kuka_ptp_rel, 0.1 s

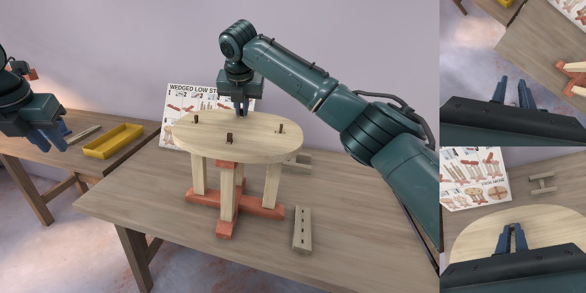R joints 93 21 -66 62 54 -100 60, 658 -204 303, 42 -22 -88, -47 -88 0, 10. L joints 104 45 -85 86 87 -89 -146, 575 244 292, 35 -3 -94, -13 -99 -2, 24. Torso joints 311. Base. Camera 117 -20 523, 84 -19 -51, -22 -98 0

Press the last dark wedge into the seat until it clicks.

R: PTP_REL {A1 0.01, A2 -0.04, A3 -0.02, A4 -0.13, A5 0.00, A6 0.02, A7 -0.09}
R: GRIP(50.1)
